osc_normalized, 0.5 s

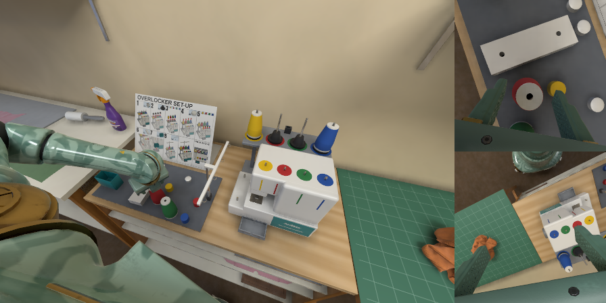R 323 -129 644, 0 0 -100, 0 100 0, 110. L 306 466 104, 13 40 -91, 95 -32 -1, 60. Base. Head 30 45. Camera 127 41 646, 62 35 -70, 50 -87 0

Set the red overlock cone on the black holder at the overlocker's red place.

[0.000, 0.000, 0.000, 0.000, 0.000, 0.000, -1.00, -0.001, 0.000, -0.110, 0.000, 0.000, 0.000, -0.08, 0.000, 0.000, 0.000, 0.000, 0.000]
